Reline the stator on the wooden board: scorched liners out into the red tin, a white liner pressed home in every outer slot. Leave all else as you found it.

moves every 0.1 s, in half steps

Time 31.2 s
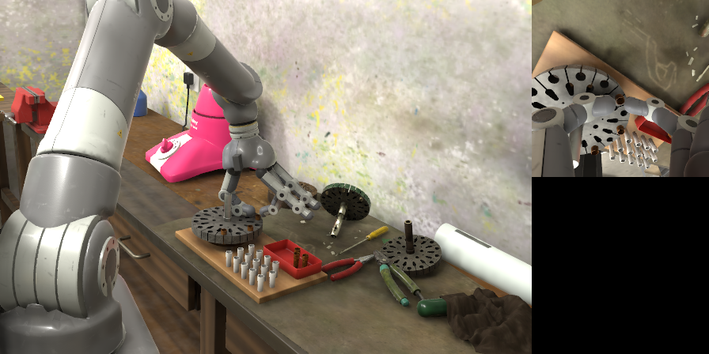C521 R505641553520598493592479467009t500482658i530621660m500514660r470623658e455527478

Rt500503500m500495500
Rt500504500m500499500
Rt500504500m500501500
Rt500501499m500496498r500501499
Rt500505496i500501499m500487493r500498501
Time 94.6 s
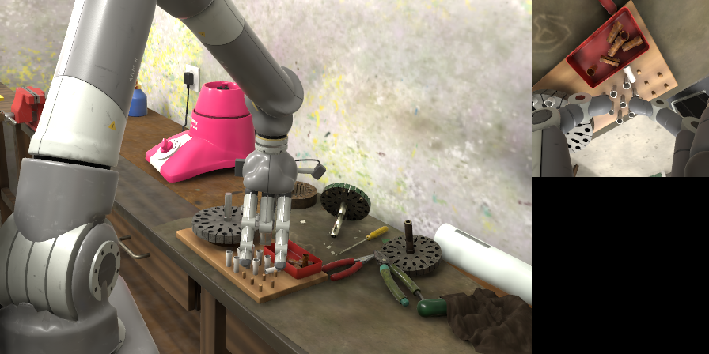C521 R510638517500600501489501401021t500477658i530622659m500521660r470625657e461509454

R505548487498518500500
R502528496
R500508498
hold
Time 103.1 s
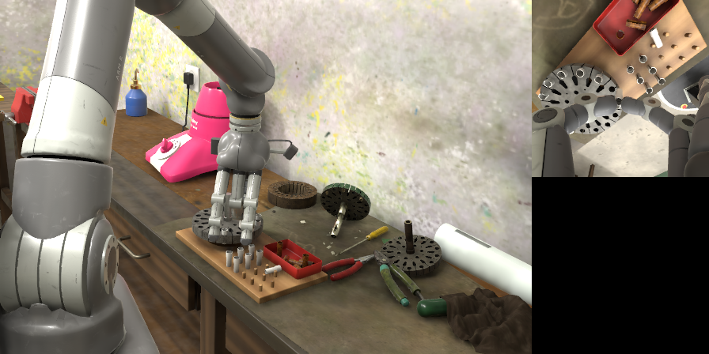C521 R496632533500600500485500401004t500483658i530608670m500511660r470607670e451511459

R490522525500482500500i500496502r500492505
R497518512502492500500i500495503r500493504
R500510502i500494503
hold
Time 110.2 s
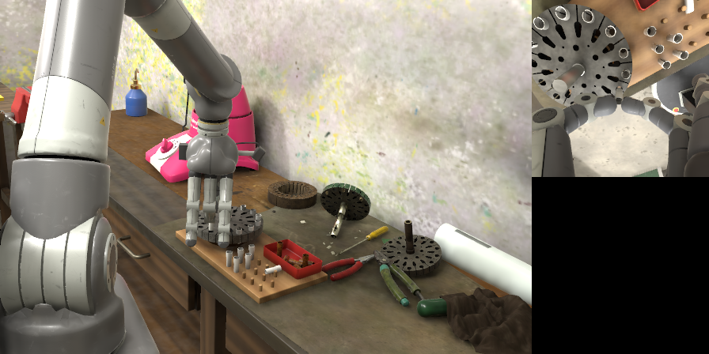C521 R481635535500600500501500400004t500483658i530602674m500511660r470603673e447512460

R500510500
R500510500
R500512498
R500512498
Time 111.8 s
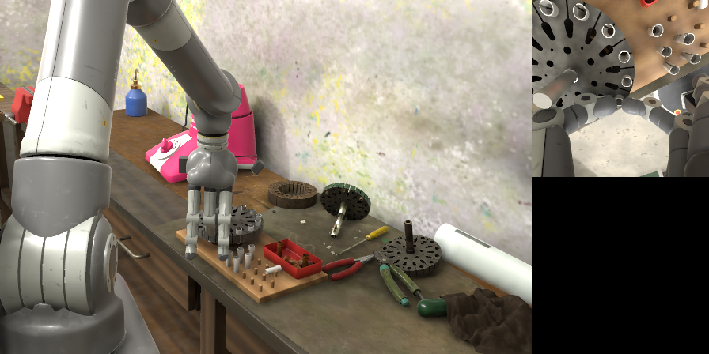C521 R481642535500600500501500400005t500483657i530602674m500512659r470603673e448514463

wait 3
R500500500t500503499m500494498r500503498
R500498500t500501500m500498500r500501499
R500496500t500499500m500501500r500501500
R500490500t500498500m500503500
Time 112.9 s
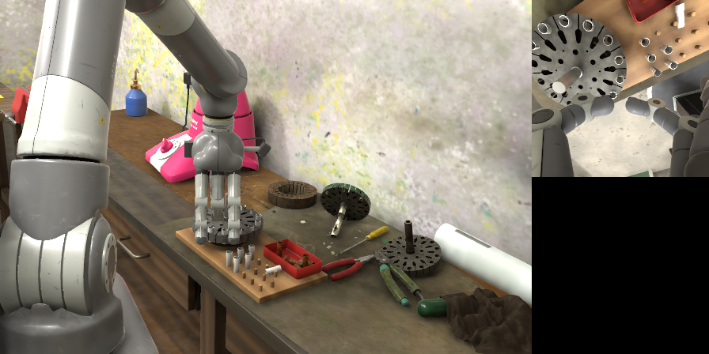C521 R486632532500600500511500401014t500480657i530611667m500517660r470612667e449510458

R587488445498458500500i500514490
R587502443498456500500i500510492r500509493
R583520444498456500500i500506495
R581532448498458498500i500502498r500505496
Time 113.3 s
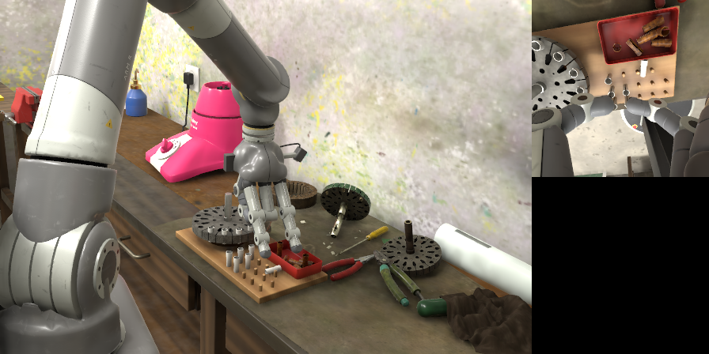C521 R505634520500600499544499410015t500480657i530621661m500518660r470621661e457508453

R568548457498466498500i500505496
R547560469498476498500
R524560483498486498500i500503497
R510548495
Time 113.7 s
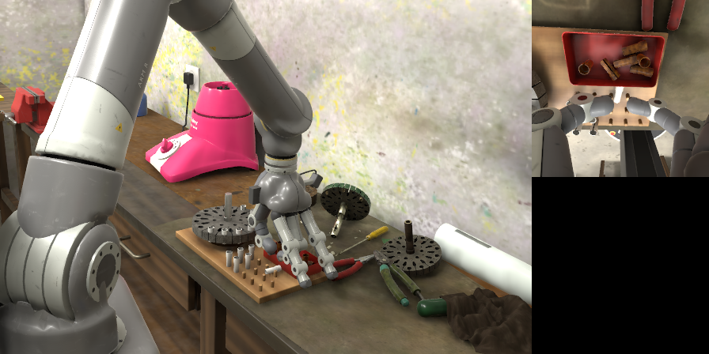C521 R515646514501600498558497419015t500480657i530624657m500518660r470624657e465512458

R502526500
hold
hold
hold
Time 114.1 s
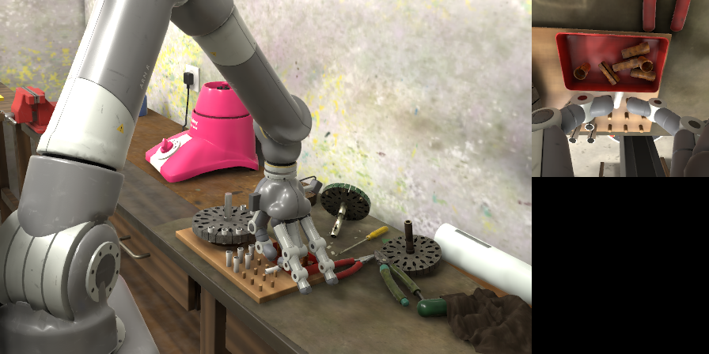C521 R515648514502600498558497418015t500480657i530625657m500518660r470624657e465513459

hold
R500504500
R500508500
R500510500
R500510500
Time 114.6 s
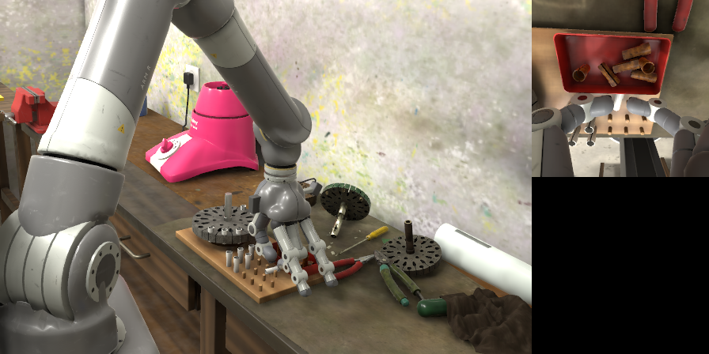C521 R515649514502600498558497418015t500480657i530625657m500518660r470624657e466514460

R500512500
R500510500
R502506500
hold
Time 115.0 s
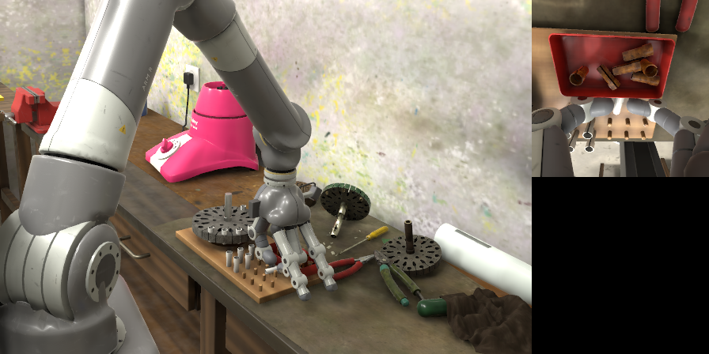C521 R515652514502600498558497418015t500480657i530625657m500518660r470624657e466515461

R500500500t500500501
hold
Rt500504500m500496500
Rt500505500
Rt500505500m500495500
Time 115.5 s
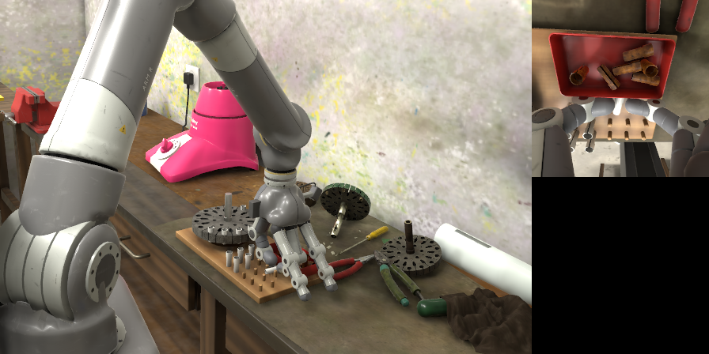C521 R515652514502600498558497418011t500481658i530625657m500515660r470624657e466515461

Rt500504500m500495500
Rt500504500m500495501
Rt500504499m500495500
Rt500500499m500499499
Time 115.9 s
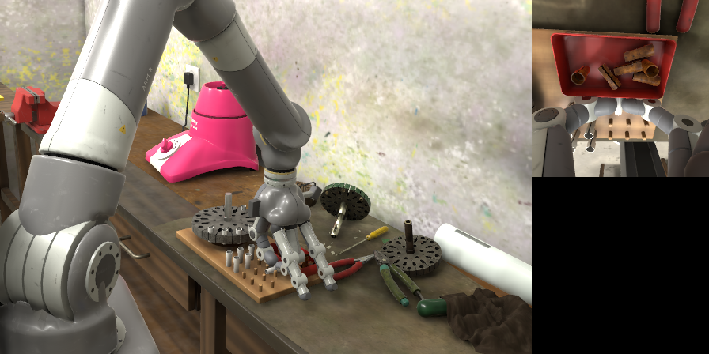C521 R515651514502600498557497418004t500484659i530625657m500511661r470624657e466515461

Rt500502498i500498502m500496497r500498501
Rt500504497i500493506m500494496r500495504
Rt500505497i500493506m500493496r500493506
Ri500492506r500492506
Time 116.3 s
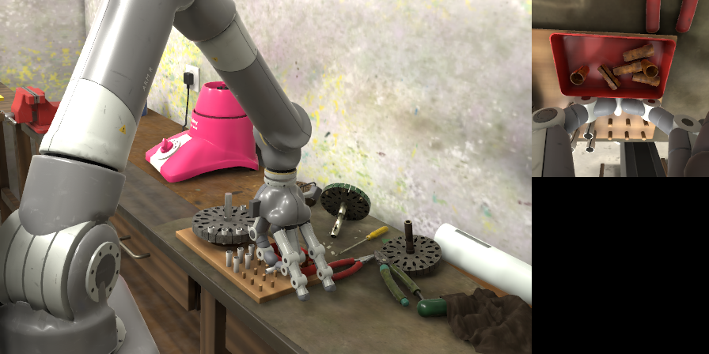C521 R515651514502600498557497418004t500483658i530620661m500511660r470620661e466515461

Rt500506497i500492506m500492496r500492506
Ri500492506r500492506
Ri500492505r500492505
Ri500492505r500492505
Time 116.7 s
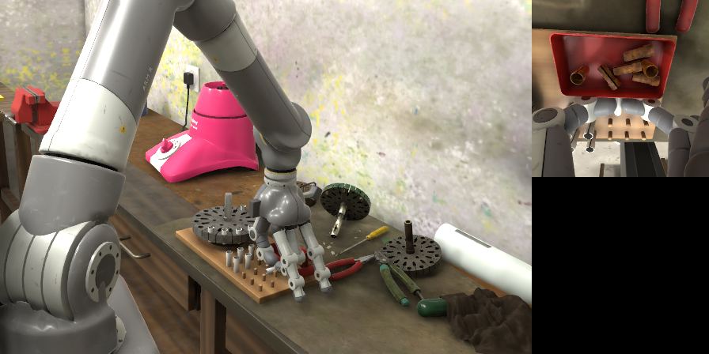C521 R515651514502600498557497418004t500483658i530610668m500511660r470610668e466515461

Ri500492505r500492505
R500500498i500492505r500492505
R500496498i500492504r500492504
R500492498
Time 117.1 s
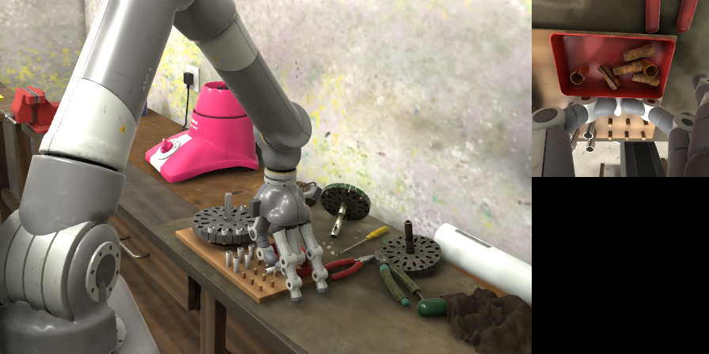C521 R515651514502600498557497418004t500483658i530600674m500511660r470600674e466515461

R498484496
R498474498t500504498i500497501m500494497r500497501
R498460500t500503499i500501499m500496498r500501499
R500454500i500505497r500505497
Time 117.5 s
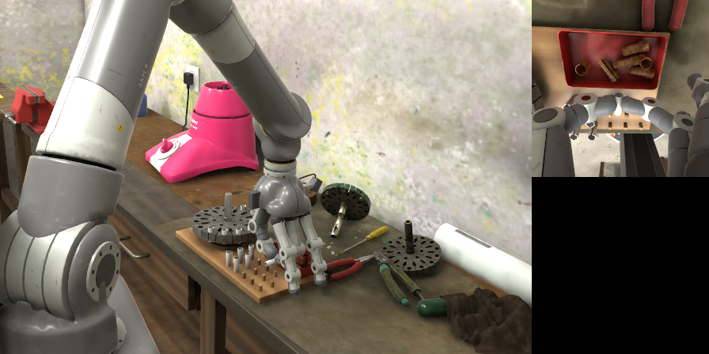C521 R514645514502600498557497418004t500483659i530596675m500511660r470596675e465512458

R500470498t500503498i500508496r500508496
R500490500i500507496r500507496
hold
Ri500504498r500504498
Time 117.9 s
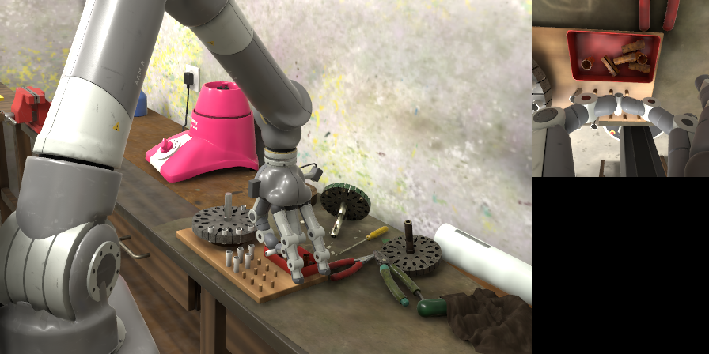C521 R514642514502600498558497418004t500483659i530604671m500511660r470604671e464511456

R502498496
R512486481500498500500
R524476459
R538482434498496498500
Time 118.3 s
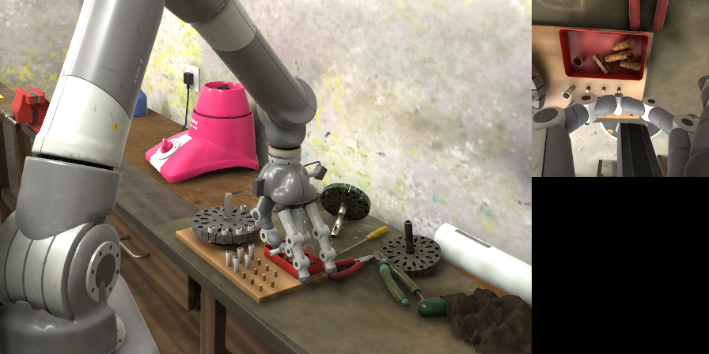C521 R517639509502600498558497419004t500483659i530607670m500511660r470607670e464509452

R548498415496492496500
R551514408494492497500
R551526408491494495500i500498501m500495497r500498501
R543542425491496493500t500504498i500495503m500494497r500495503
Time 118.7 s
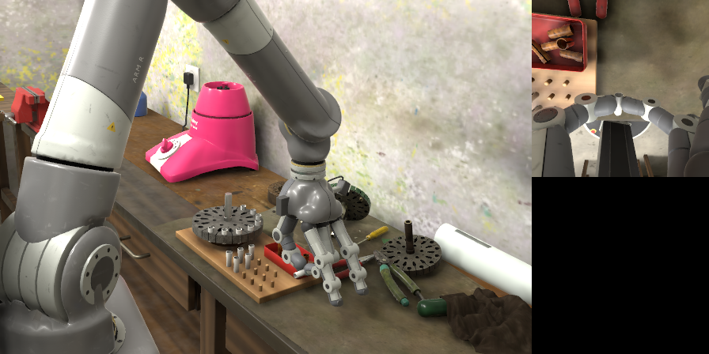C521 R528641490505600494562492422004t500483659i530607670m500511660r470607670e467507447

R533556444493496495500i500493504m500493496r500493504
R517558470t500505497i500492504r500492504
R507548489i500493503m500492495r500493503
R500530498i500495502r500495502
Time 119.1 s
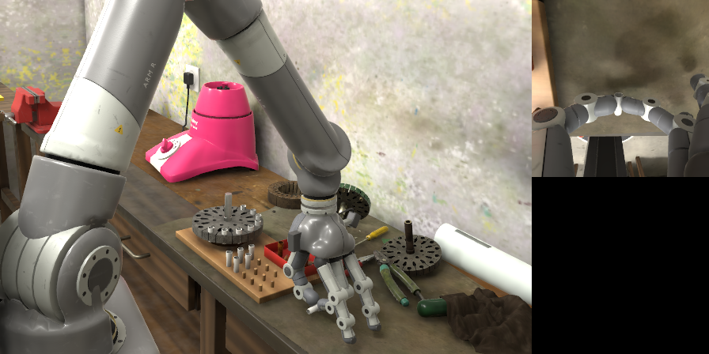C521 R533653482507599491564489424004t500483659i530598674m500511660r470598674e472511452

R500514500500500498500i500497502m500493496r500497502
R500504500t500503498i500500501m500495497r500500501
Ri500504498m500496498r500505498
Ri500507496r500507496
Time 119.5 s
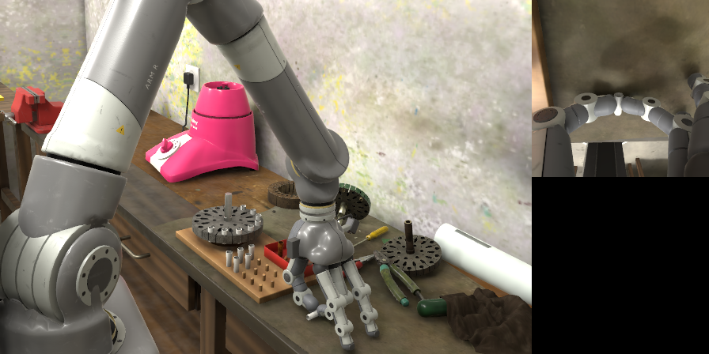C521 R533655482508599491564488424004t500483659i530597675m500511660r470598675e473512453

Ri500508496r500507496
Rt500502499i500504498m500497499r500504498
Rt500501500i500498501m500499500r500498501
Rt500499500i500494503m500501500r500495503
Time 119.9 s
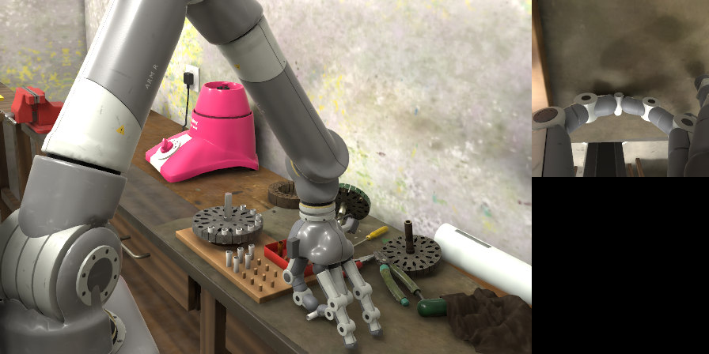C521 R533655482508599491564488424004t500483659i530603672m500511660r470603672e473512453

Rt500497500m500502500
Rt500496500m500504500
Rt500493500i500511494m500509500r500511494
Rt500496500i500516490r500516490
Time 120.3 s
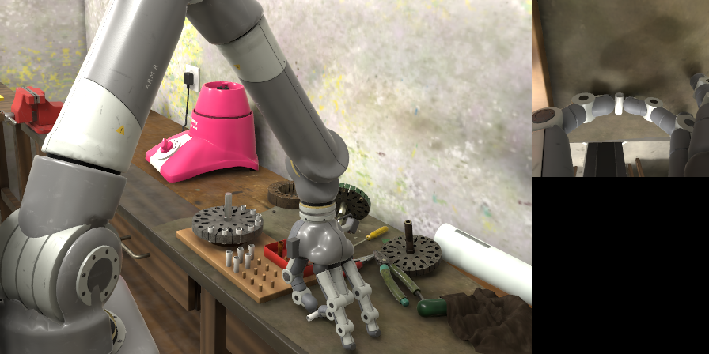C521 R533655482508599491564488424012t500480659i530601673m500515660r470602673e473512453

Rt500497499i500517489r500519487
Rt500499499i500515489r500513490
Ri500510492r500510492
R500498500i500506495r500506495
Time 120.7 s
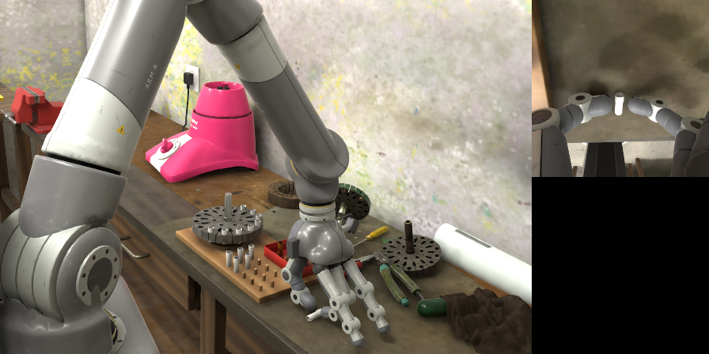C521 R533655482508599491564488424020t500477658i530621660m500520660r470621660e473512453

R500496500i500503497
R500494500498500502500i500502498
R500492500493500507500r500501499
R502492502487500513500
